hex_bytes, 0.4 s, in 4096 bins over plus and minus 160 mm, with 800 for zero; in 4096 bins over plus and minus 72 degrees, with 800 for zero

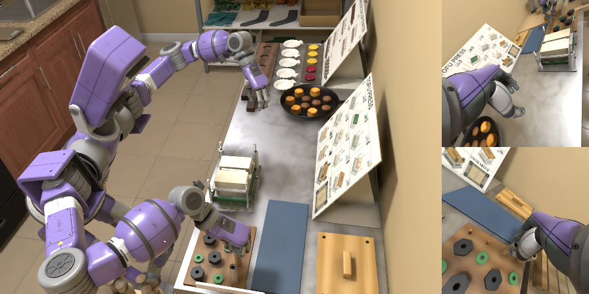R -43 855 579, 0 100 0, 97 0 -23, 5, tips 15 31 124, 16 59 126, 6 44 69, -10 40 61. L 48 785 1141, 0 100 -1, -52 1 85, 42, tips 15 -18 125, 23 -76 125, 6 -75 126, -10 -40 66. Base. Camera 936, -7 65 76, 99 10 0

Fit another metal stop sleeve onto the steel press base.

8347FA72D8008007F9FFF8008008008008008008018107DA8008077F08008008008008008008E0800800800800800800800800800800800800800800800
